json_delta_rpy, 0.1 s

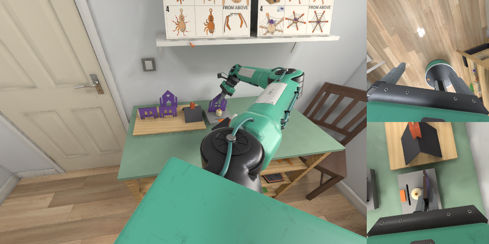R 218 -896 116, 35 24 -91, 56 -83 0, 6. L 598 343 321, 0 0 -100, 0 -100 0, 110. Base. Head -64 41. Camera 90 -77 619, 33 -68 -66, -90 -44 0

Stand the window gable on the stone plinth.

{"right": {"position": {"x": 0.4, "y": 0.0, "z": -0.1}, "grip": 0.14}}
